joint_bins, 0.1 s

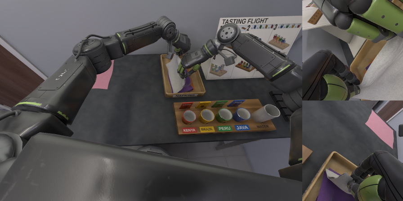R joints 76 34 -75 79 109 -75 -62, 501 -91 102, 0 0 -100, -21 98 0, 0, tips 16 50 120, 16 61 125, 4 56 124, -13 54 122, -27 55 109. L joints 80 8 -82 57 76 -45 -38, 663 -47 105, 44 10 -89, -21 98 0, 0, tips 13 -40 125, 19 -53 126, 4 -50 126, -13 -47 121, -27 -49 109. Torso joints 436. Base. Head 10 60. Camera 91 11 537, 49 9 -87, 17 -98 0

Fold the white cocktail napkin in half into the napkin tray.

127 130 128 128 128 128 125 0 128 128 128 128 128 128 128 128 128 128 128 128 128 128 128 127 125 128 125 127 129 128 0 128 128 128 128 128 128 128 128 128 128 128 128 128 128 128 128 128 128 128 128 128
